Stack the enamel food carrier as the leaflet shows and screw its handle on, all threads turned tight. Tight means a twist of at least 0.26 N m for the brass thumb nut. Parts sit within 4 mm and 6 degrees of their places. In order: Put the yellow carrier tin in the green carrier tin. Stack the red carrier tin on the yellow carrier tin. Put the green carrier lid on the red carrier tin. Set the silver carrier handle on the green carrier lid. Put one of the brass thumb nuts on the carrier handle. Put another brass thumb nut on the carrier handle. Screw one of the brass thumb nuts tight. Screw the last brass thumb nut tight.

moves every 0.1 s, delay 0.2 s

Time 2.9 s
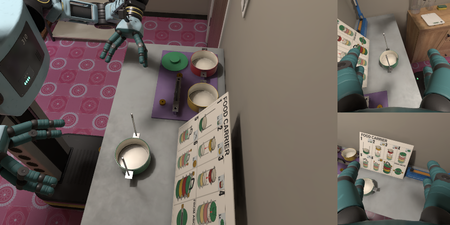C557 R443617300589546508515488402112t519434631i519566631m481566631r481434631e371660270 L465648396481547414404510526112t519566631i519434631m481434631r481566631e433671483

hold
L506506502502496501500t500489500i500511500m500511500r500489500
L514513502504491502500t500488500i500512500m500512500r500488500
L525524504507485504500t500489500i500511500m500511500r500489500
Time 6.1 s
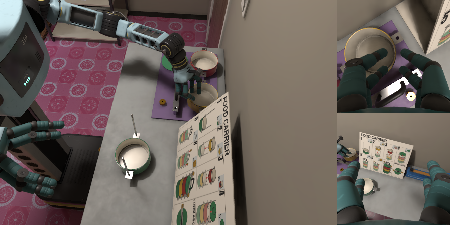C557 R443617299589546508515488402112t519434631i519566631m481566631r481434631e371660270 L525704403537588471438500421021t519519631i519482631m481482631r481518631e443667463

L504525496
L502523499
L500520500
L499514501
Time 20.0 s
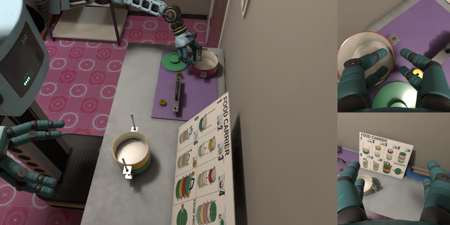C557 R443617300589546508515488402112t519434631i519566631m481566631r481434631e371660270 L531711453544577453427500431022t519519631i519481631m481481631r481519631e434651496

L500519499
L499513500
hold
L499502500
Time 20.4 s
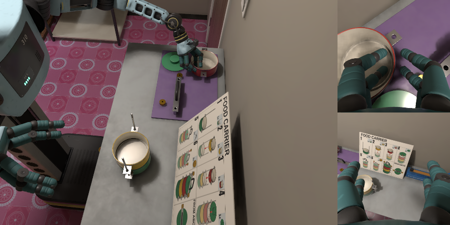C557 R443617300589546508515488402112t519434631i519566631m481566631r481434631e371660270 L532718453544577454428500431022t519519631i519481631m481481631r481519631e435654493

hold
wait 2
Lt500496500i500504500m500505500r500496500
hold
Lt500496500m500505500
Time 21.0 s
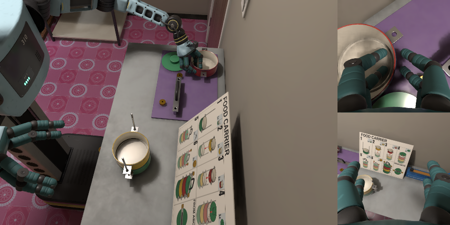C557 R443617300589546508515488402112t519434631i519566631m481566631r481434631e371660270 L532719452544577454428500431020t519518631i519482631m481482631r481518631e435654493

Lt500496500i500504500m500505500r500496500
Lt500496500i500504500m500505500r500496500
Lt500496500i500504500m500505500r500496500
Lt500496500i500504500m500505500r500496500
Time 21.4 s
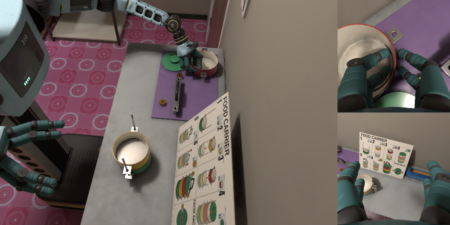C557 R443617300589546508515488402112t519434631i519566631m481566631r481434631e371660270 L532719452544577454428500431010t519513631i519486631m481488631r481513631e435654493

Lt500496500i500504500m500505500r500496500
Lt500496501i500504501m500500499r500496501
Lt500496500i500504500m500499499r500496500
Lt500501500i500499500r500495500
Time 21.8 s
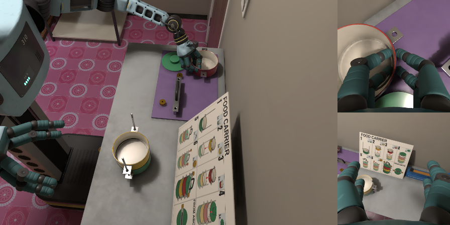C557 R443617300589546508515488402112t519434631i519566631m481566631r481434631e371660270 L532719453544577454428500431001t519508632i519491631m481491631r481509631e435654493

Lt500494497i500509496m500510496r500492496
Lt500483491i500525486m500526486r500478487
Lt500475484i500537473m500537474r500466474
L499495500t500474483i500538470m500538471r500464471
L499486500t500474483
L498477498
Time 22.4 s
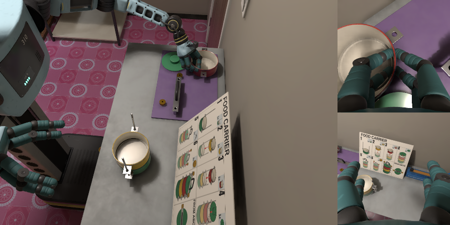C557 R443617300589546508515488402112t519434631i519566631m481566631r481434631e371660270 L532719452544577454428500431000t519506630i519493630m481493630r481506630e435654493

L496471495
L490469488t499475483
L483469477
L475469466m500538470r500466473
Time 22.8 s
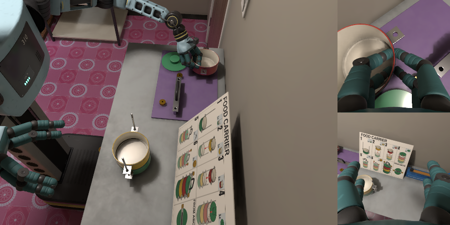C557 R443617300589546508515488402112t519434631i519566631m481566631r481434631e371660270 L531711451544577454428500431000t520505630i519493630m481492631r481505629e434651496

L470468457t499476484m500539469r500467475
L467467452
L466466450
L465466449e502483501
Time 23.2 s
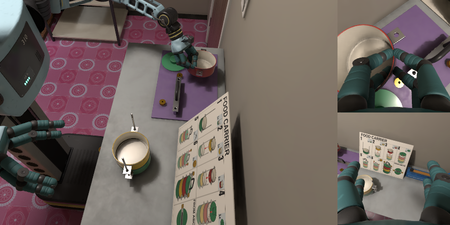C557 R443617300589546508515488402112t519434631i519566631m481566631r481434631e371660270 L523701439545577454428500431000t519505630i519493630m481492631r481504629e431645500

L465466449m500540467r500468475
L464466449
L464466449500500500500
L465466449
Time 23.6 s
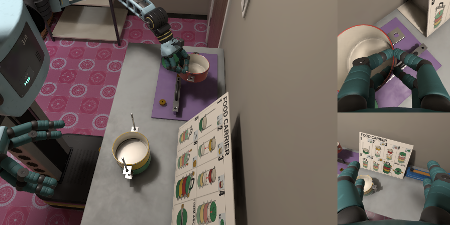C557 R443617300589546508515488402112t519434631i519566631m481566631r481434631e371660270 L512690422545577454428500431000t519505630i519493630m481492631r481504629e432640500

L465466449
L465467449
L465469449
L464471448r500468476
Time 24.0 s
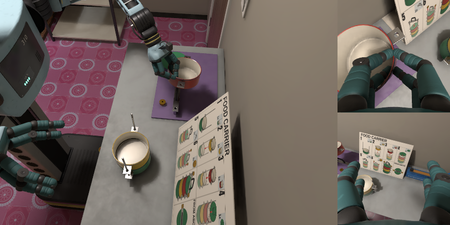C557 R443617300589546508515488402112t519434631i519566631m481566631r481434631e371660270 L501679405545577454428500430000t519505630i519493630m481492631r481504629e436637496

L463474447
L462478446e521486463
L461481445e521486457
L461485445e519486455
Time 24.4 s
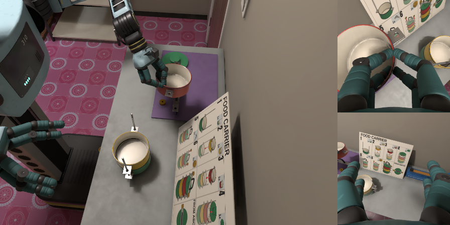C557 R443617300589546508515488402112t519434631i519566631m481566631r481434631e371660270 L489671387545577454428500430000t519505630i519493630m481492631r481504629e443633486

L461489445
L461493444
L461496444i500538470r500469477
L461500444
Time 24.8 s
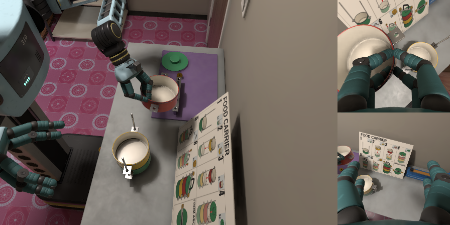C557 R443617299589546508515488402112t519434631i519566631m481566631r481434631e371660270 L476667366545577455428500430000t519505630i519493630m481492631r481504629e449629470

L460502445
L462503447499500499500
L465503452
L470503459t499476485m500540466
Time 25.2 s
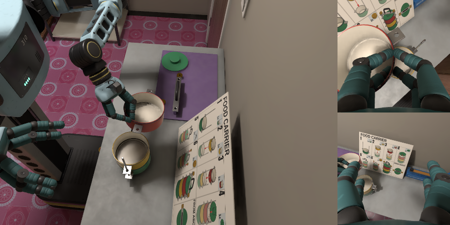C557 R443617299589546508515488402112t519434631i519566631m481566631r481434631e371660270 L464668347545577455428500430000t519505630i519493630m481492631r481504629e452627450

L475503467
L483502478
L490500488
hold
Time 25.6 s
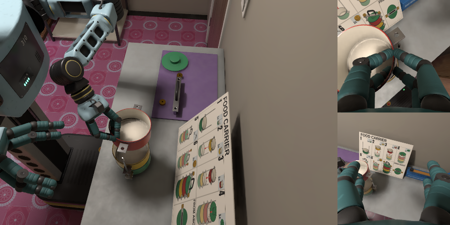C557 R443617299589546508515488402112t519434631i519566631m481566631r481434631e371659270 L457669337545577454429500430000t519505630i519493630m481492631r481504629e450627437

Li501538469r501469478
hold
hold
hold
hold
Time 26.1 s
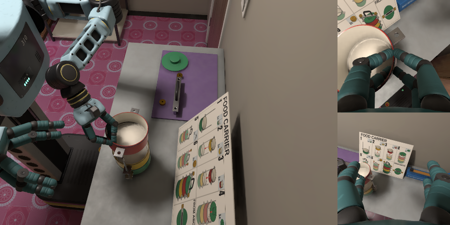C557 R443617299589546508515488402112t519434631i519566631m481566631r481434631e371659270 L456669335545577454428500430000t519505630i519493630m481492631r481504629e450627435

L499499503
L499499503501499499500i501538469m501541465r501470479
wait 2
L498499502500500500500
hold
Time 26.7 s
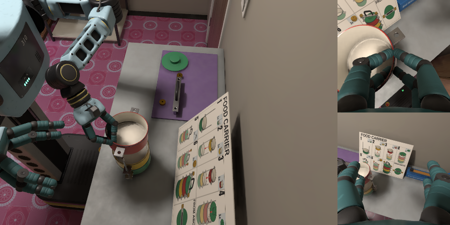C557 R443617299589546508515488402112t519434631i519566631m481566631r481434631e371660270 L456669336546577455429501430000t519505630i519493630m481492631r481504629e450627435

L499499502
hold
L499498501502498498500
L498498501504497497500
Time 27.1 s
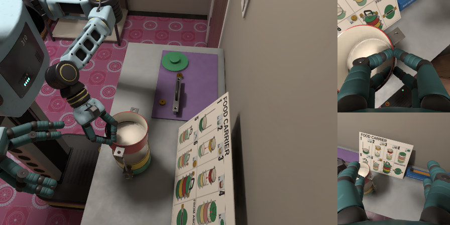C557 R443617299589546508515488402112t519434631i519566631m481566631r481434631e371660270 L456669336545577455429501430000t519505630i519493630m481492631r481504629e450627435

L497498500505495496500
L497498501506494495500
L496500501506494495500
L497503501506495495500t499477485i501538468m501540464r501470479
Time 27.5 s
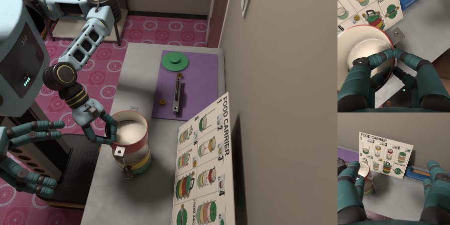C557 R443617299589546508515488402112t519434631i519566631m481566631r481434631e371660270 L455669336550577461432506427000t519505630i519493630m481492631r481504629e448625432

L498512501i501538468m501540464r501470480
L498520501503498498500
L499523501
L499522501
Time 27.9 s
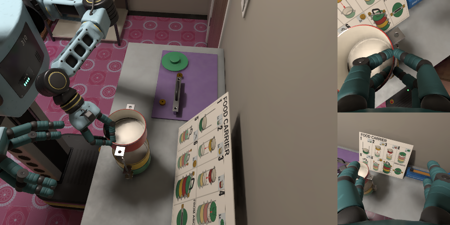C557 R443617299589546508515488402112t519434631i519566631m481566631r481434631e371659270 L455671336554577467436513424000t519505630i519493630m481492631r481504629e447625428

L499517501
L498513502
L498510502i501538468m501541464r501470480
L498511502
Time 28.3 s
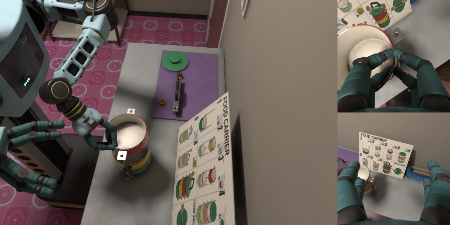C557 R443617299589546508515488402112t519434631i519566631m481566631r481434631e371659270 L455678336555577468436514424000t519505630i519493630m481492631r481504629e447628427

L499515501
L499519501
L499523501
L499525502t498477486i501538468m501541464r501470480
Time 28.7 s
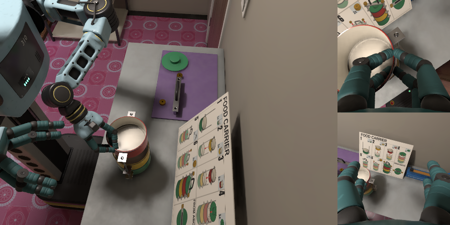C557 R443617299589546508515488402112t519434631i519566631m481566631r481434631e371659270 L455684336555577468436513424000t519505630i519493630m481492631r481504629e447630426

L499523502i501538468m501541463r501470480
L499520502i501538468m501541463r501470480
L499515501i501538467m501541463r501471480
L499511501i501538467m501541463r501471480
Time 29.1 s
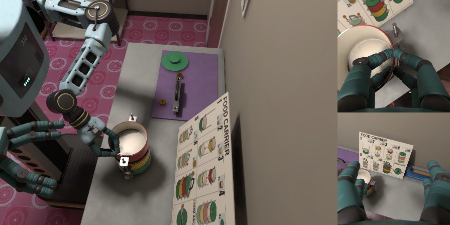C557 R443617299589546508515488402112t519434631i519566631m481566631r481434631e371659270 L455691336555577468436513424000t519505630i519493630m481492631r481504629e447633426

L499507501i501538468m501541463r501471481
Li501538468m501541463r501471481
Li501538468m501541463r501471481
Li501538468m501541463r501471481
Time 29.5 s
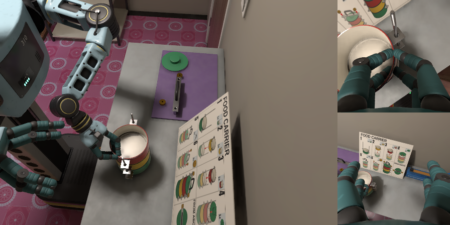C557 R443617299589546508515488402112t519434631i519566631m481566631r481434631e371659270 L455695336555577468436513424000t519505630i519493630m481492631r481504629e447635425

hold
hold
L499499501
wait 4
Lt499477486i501538467m501541462r501471481
Li501538467m501541462r501471481
Li501538467m501541462r501471481
Lt499484491i500529479m500532476r500479488
Lt500496498i500509496m500510495r500494497
Lt500502500i500498500m500498500r500502500
Lt500504500i500496500m500496500r500504500
Lt500506500i500495500m500495500r500506500
Lt500511500i500490500m500491499r500512501
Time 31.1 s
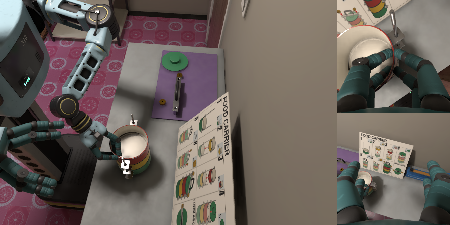C557 R443617299589546508515488402112t519434631i519566631m481566631r481434631e371659270 L455695336555577468436514424002t519508630i519490631m481489631r481507629e447635425

Lt500508501i500493501m500493500r500509502
Li500496500m500496500
Li500499500
hold
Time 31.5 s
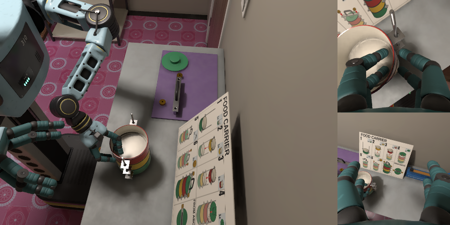C557 R443617299589546508515488402112t519434631i519566631m481566631r481434631e371659270 L455695336555577468436514424019t519518631i519482631m481482631r481517631e447635425

Lr500501500
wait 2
L499491501t500507500i500493500m500493500r500507500
L498481502t500519500i500481500m500481500r500519500
L495470504t500521500i500479500m500479500r500521500
L491462508
L487456519499500500500
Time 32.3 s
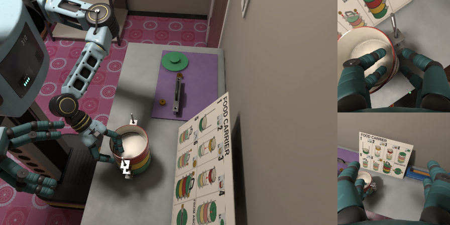C557 R443617299589546508515488402112t519434631i519566631m481566631r481434631e371659270 L455691336555577468436514424042t519530631i519472631m481471632r481528631e447632426

L489454533
L501463549499498500500
L517476562499497500500
L531488570498496501500
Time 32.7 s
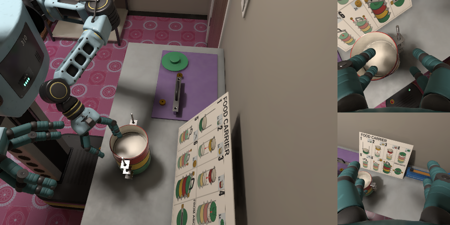C557 R443617299589545508515488402112t519434631i519566631m481566631r481434631e371660270 L452678342555577467436513424063t519540631i519461631m481460631r481539631e449625434

L540494574498496501500
L545497574498496501500
L548499574
L549502573499497500500
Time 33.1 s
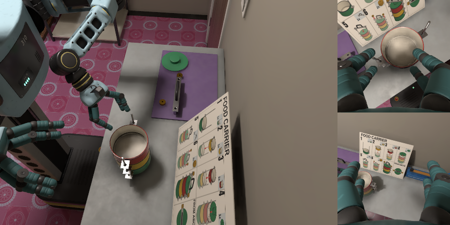C557 R443617300589545508515488402112t519434631i519566631m481566631r481434631e371660270 L461673364555576467439510422063t519540631i519460631m481460631r481540631e451625460

L549505573499496500500
L547508573498496500500
L543511574498496500500
L537515574498496500500
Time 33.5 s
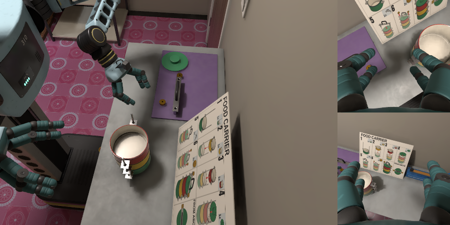C557 R443617299589545508515488402112t519434631i519566631m481566631r481434631e371660270 L479674391556576467442508419064t519540631i519460631m481460631r481540631e443628485

L530518574498496500500
L523520573498496500500e454510546
L518522573498496500500e452508541
L514523573498497500500
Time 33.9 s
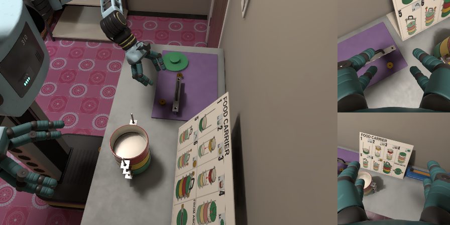C557 R443617300589545508515488402112t519434631i519566631m481566631r481434631e371660270 L489679412557575467444506417064t519540631i519460631m481460631r481540631e429633503

L512525573498497500500
L512527572498497500500
L513528571498496500500
L516529569498496500500
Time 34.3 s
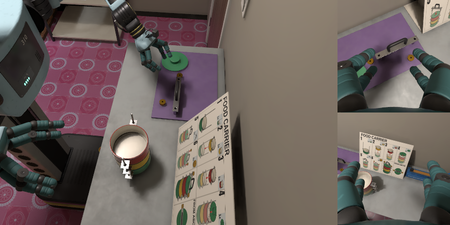C557 R443617300589546508515488402112t519434631i519566631m481566631r481434631e371660270 L494686436558574467447504415064t519540631i519460631m481460631r481540631e413636514

L518529567498496500500
L519527561
L519524555499497500500
L517520545
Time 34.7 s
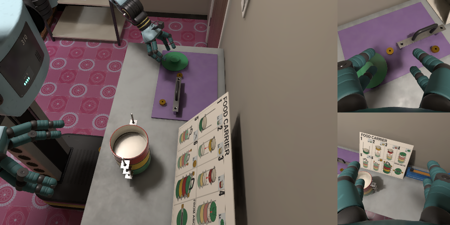C557 R443617300589546508515488402112t519434631i519566631m481566631r481434631e371660270 L501697460559574467450501413064t519540631i519460631m481460631r481540631e405638517

L514516536499498499500
L508510523
hold
L501501504500499500500
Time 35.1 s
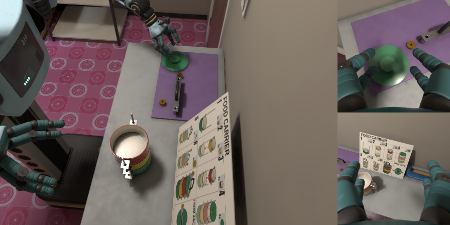C557 R443617300589546508515488402112t519434631i519566631m481566631r481434631e371660270 L505703472560573467452500412064t519540631i519460631m481460631r481540631e405639517

hold
hold
L499499500
hold
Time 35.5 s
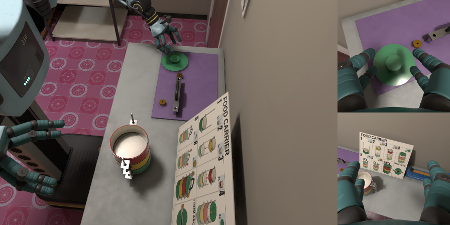C557 R443617300589546508515488402112t519434631i519566631m481566631r481434631e371660270 L506704474560573467453500412064t519540631i519460631m481460631r481540631e405639517

hold
L498499499
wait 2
L499499499
hold
